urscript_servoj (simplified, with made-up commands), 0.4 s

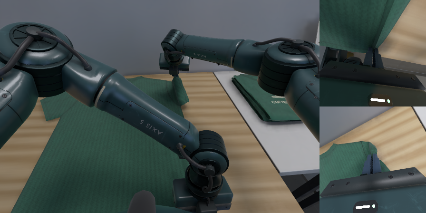R joints 93 11 -103 52 -111 66 63, 711 -128 110, 54 -16 -83, -26 -97 3, 4. L joints 102 -12 -113 106 -69 58 105, 201 -101 18, -26 1 -97, -1 -100 -1, 4. Torso joints 348. Base. Head -5 42. Camera 113 -8 463, 74 -7 -67, -9 -100 0
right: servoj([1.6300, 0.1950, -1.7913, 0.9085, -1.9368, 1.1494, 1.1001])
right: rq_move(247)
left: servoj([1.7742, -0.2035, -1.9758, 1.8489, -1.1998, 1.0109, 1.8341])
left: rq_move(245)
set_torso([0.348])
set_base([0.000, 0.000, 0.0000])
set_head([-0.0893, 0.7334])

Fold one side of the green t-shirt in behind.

right: servoj([1.6664, 0.1660, -1.7673, 0.9216, -1.9248, 1.1487, 1.0416])
right: rq_move(255)
left: servoj([1.7883, -0.1471, -1.9656, 1.9066, -1.2045, 0.9930, 1.8300])
left: rq_move(255)
